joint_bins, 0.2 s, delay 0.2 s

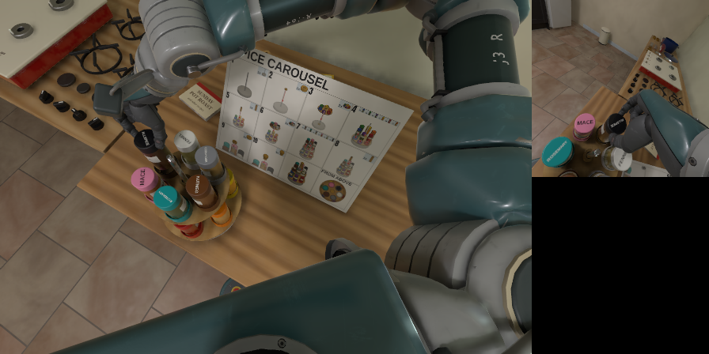R joints 100 31 -97 123 -106 50 -125, 404 110 280, -15 15 -98, 66 75 1, 22, tips 15 20 124, 15 71 125, 7 45 63, -10 42 56, -22 42 51. Torso joints 730. Base. Head -17 66. Camera 111 -21 648, 39 -12 -91, -30 -95 0

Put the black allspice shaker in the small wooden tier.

127 128 127 128 126 128 128 19 128 128 128 128 128 128 128 128 128 128 128 128 128 128 128 128 128 128 128 128 128
